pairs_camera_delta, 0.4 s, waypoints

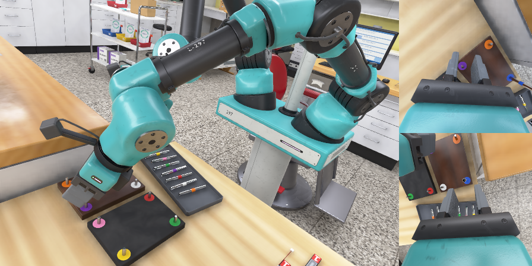R -154 -8 588, -54 84 6, -64 -46 62, 36. L -216 103 474, -69 63 36, 2 -47 88, 28. Camera 403, 17 -86 -47

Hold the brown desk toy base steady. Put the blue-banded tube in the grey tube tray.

R: position x=-7 y=+11 z=+1 rotation rx=-0.2 ry=-0.2 rz=+0.4 | L: position x=-2 y=+10 z=+4 rotation rx=+0.0 ry=+0.0 rz=-0.1 grip=-14
